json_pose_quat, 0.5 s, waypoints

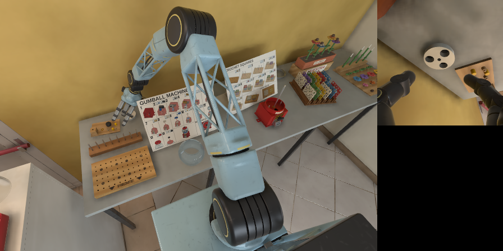R 860 220 87, 26 34 -90, -77 63 1, 88, tips 0 -57 176, 30 125 157, 0 54 178, -30 125 157. Base. Camera 9 175 920, 56 -23 -80, -38 -93 0
{"arm": {"position": [0.860, 0.220, 0.087], "rotation": [0.197, -0.416, 0.882, 0.100], "gripper": 0.088, "thumb": [0.000, -0.057, 0.176], "index": [0.030, 0.125, 0.157], "middle": [0.000, 0.054, 0.178], "ring": [-0.030, 0.125, 0.157]}, "base": [0.000, 0.000, 0.000]}

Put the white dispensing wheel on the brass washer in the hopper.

{"arm": {"position": [0.868, 0.229, 0.024], "rotation": [0.204, -0.419, 0.879, 0.099], "index": [0.030, 0.126, 0.157], "middle": [0.000, 0.055, 0.178], "ring": [-0.030, 0.125, 0.156]}}
